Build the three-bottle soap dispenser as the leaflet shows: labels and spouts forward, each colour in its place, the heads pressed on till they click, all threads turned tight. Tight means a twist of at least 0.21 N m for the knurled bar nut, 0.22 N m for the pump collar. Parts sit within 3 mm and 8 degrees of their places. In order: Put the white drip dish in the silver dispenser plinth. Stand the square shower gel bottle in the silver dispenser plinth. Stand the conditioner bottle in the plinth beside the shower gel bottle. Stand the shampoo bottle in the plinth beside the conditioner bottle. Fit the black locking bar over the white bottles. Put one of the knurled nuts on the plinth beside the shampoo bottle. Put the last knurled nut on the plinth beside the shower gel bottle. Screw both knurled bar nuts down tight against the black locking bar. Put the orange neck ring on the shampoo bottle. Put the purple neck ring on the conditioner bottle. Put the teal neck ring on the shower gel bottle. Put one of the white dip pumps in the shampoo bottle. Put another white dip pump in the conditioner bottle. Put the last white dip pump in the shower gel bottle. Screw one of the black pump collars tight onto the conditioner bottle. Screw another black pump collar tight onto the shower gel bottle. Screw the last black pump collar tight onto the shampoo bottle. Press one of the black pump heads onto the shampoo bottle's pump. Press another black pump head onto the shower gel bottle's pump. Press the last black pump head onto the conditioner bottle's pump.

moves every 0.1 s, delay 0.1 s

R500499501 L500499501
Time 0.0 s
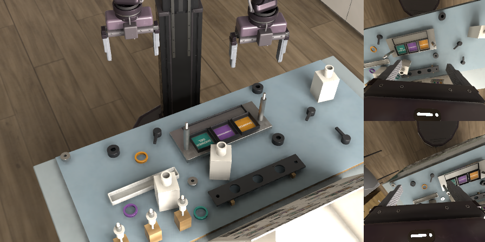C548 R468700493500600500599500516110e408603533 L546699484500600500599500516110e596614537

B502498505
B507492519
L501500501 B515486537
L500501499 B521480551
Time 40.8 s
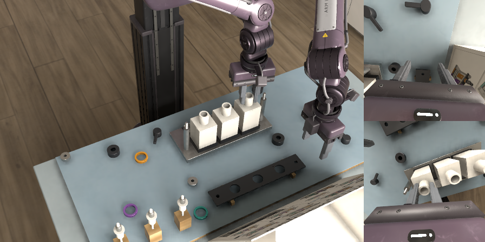C548 R545736485500600500402500481025e481628474 L588750456500600500544500410065e590649525

hold
R499502501
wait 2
R499499500
hold
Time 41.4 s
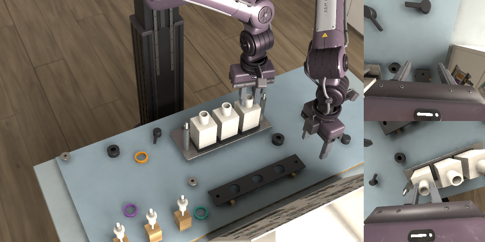C548 R545737485500600500402500481025e481629474 L588750456500600500544500410065e590649525

hold
hold
R499500501500500500513
hold
hold
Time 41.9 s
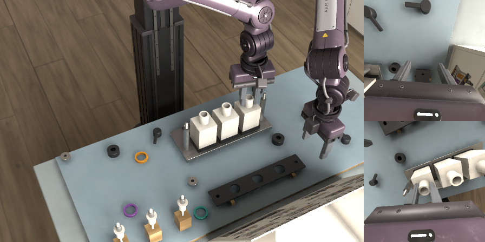C548 R545737485500600500402500481029e481629474 L588750456500600500544500410065e590649525

hold
R499498501
R498485500500498500500
R496469499500494500500
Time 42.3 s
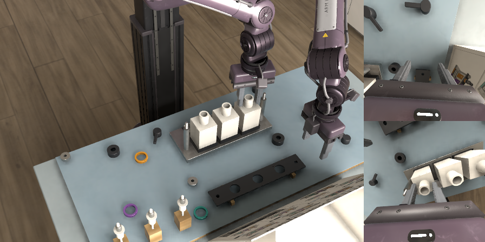C548 R545735485500600500402500480038e481627475 L588750456500600500544500410065e590649525

R486468489500485500500
R474477477500477500500
R467491469500473500500
R464503466500472500503e473490496
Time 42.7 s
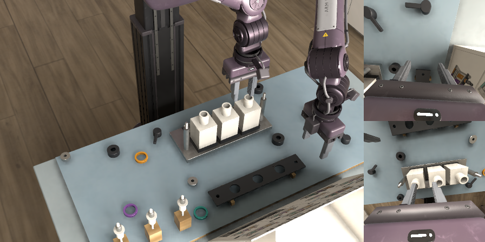C548 R536725476500600499413500451038e469619474 L588750456500600500544500410065e590649525

R464509466500472500500e474497494
R465509467500473500504e471510488 L499499501
R465510467500473500500e468519484 L486497495
R465511467500472500500e468523485 L469494487
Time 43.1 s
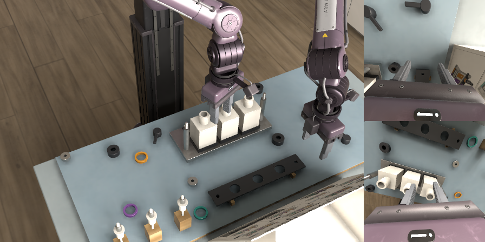C548 R520729461500600500441500419042e455621469 L586750455500600500544500410065e589649524

R464511466500472500500e469524488 L458492482
R463511466500472500503e470525491 L455492480
R465511466499472500500e472524493 L455493480
R466511467499472500500e475524495 L457496481
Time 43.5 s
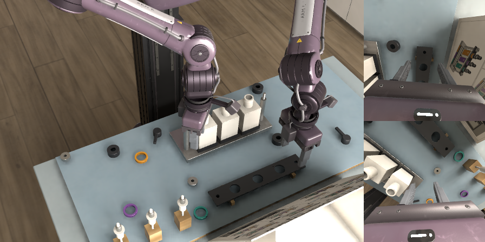C548 R505734445500600500480500402045e440631465 L567747445500600500544500410065e574650516

R466511468500472500500e480521497 L467504487
R466514469500472501500e485518498 L480512493
R471519471499472500500e492517498 L492510497
R475525475499473500500e494519498 L498504501
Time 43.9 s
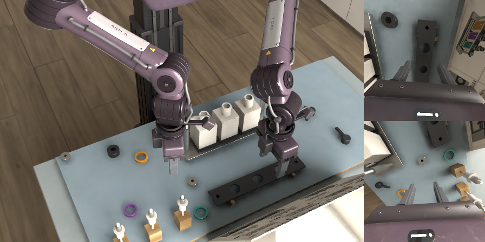C548 R490741431500600500522500402045e432639465 L556751440500600500544500410065e560657513

R483527484499479500500
R492526493499486500500
R498517499499493500500
R500506501500497500500
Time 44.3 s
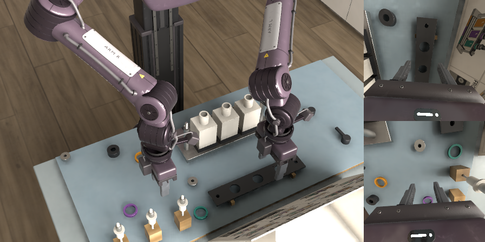C548 R485752426500600500543500410045e432645464 L556751440500600500544500410065e560657513

hold
hold
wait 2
R501499502 L501499505
R501498503 L502498506
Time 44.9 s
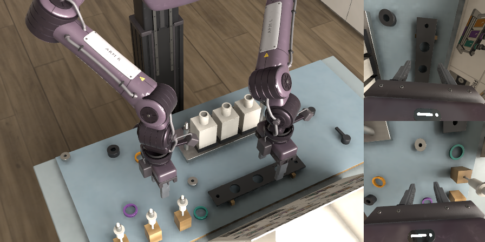C548 R485753426500600500544500410045e432645464 L556751440500600500544500410065e560657513

L502498506
hold
R501499501
hold
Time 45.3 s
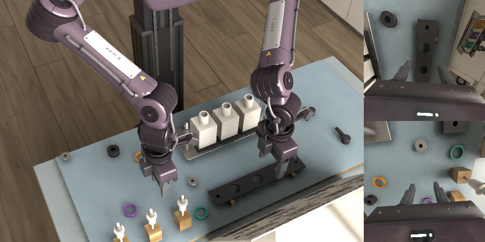C548 R485752426500600500544500410045e432645464 L557750441500600500544500410065e562656513

L500500503
R500499502 L500509504
L499520504
L500523503
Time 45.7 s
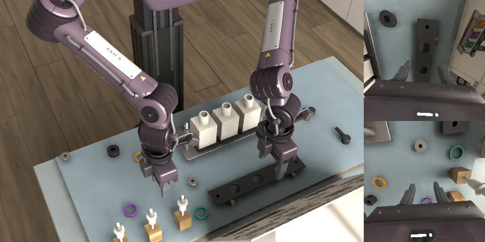C548 R485752426500600500544500410045e432645464 L557754441500600500544500410065e559660513

L500518503
L500510504
hold
hold
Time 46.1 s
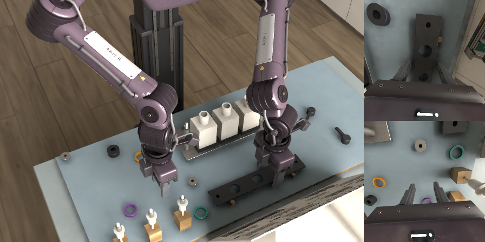C548 R485752426500600500544500410045e432645464 L556761440500600500544500410065e556664513

L501498504500500500470
hold
hold
L500499505
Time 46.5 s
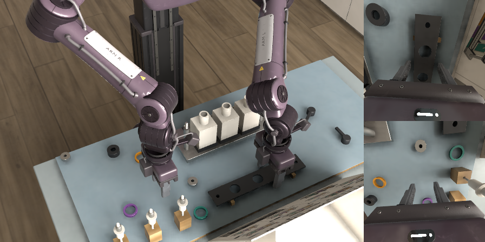C548 R485752426500600500544500410045e432645464 L557761440500600500544500410065e555665513

hold
hold
hold
hold
